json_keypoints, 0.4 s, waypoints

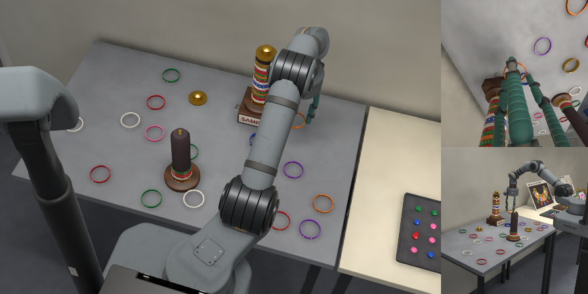R 671 -91 110, 2 0 -100, -82 -57 -2, 58. Base. Camera -396 -156 1388, 57 15 -81, 29 -96 3
{"arm": {"points": [668.9, -91.0, 230.5, 703.2, -68.6, 111.1, 639.1, -113.4, 109.9]}, "base": [0.0, 0.0, 0.000]}

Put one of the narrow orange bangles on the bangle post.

{"arm": {"points": [586.0, 8.8, 306.0, 615.7, 31.6, 186.1, 556.4, -13.4, 186.0]}}
